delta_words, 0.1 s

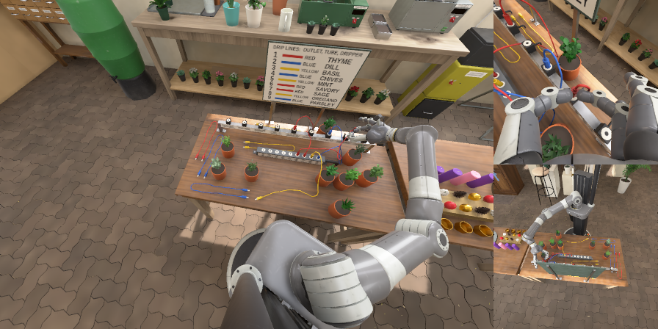R 581 704 597, -41 65 64, 81 -6 59, 6, tips 0 -17 159, 30 94 177, 0 12 161, -30 94 177. Base. Head 35 61. Camera 857, 0 87 49, 100 0 0

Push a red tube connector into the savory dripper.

R right 5 near 7 tipaway 2 tipright 1 close 6t500510495i500500500m500486492r500499500 B500500500
